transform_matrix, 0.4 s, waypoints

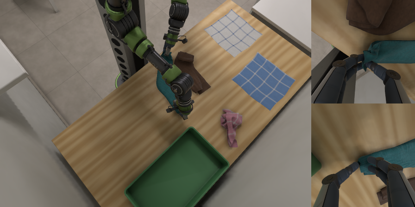R 405 -309 819, -10 7 -99, -81 58 12, 20, tips 0 -19 145, 12 18 147, -12 18 147. L 175 -41 825, -14 -13 -98, 39 -92 6, 0, tips 0 10 144, 12 -2 145, -12 -3 146. Base. Camera 441 -624 1750, -16 29 -94, 86 51 1
right matrix: -0.584 -0.806 -0.100 0.405 -0.812 0.579 0.072 -0.309 0.000 0.123 -0.992 0.819; gripper: 0.020; thumb: 0.000 -0.019 0.145; index: 0.012 0.018 0.147; middle: -0.012 0.018 0.147
left matrix: 0.911 0.390 -0.137 0.175 0.374 -0.919 -0.127 -0.041 -0.175 0.064 -0.982 0.825; gripper: 0.000; thumb: 0.000 0.010 0.144; index: 0.012 -0.002 0.145; middle: -0.012 -0.003 0.146
base: 0.000 0.000 0.000

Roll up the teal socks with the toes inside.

right matrix: -0.645 -0.757 -0.107 0.393 -0.764 0.636 0.104 -0.304 -0.010 0.149 -0.989 0.826; gripper: 0.010; thumb: 0.000 -0.015 0.145; index: 0.012 0.012 0.147; middle: -0.012 0.014 0.147
left thumb: 0.000 -0.012 0.131; index: 0.012 0.015 0.136; middle: -0.012 0.015 0.136
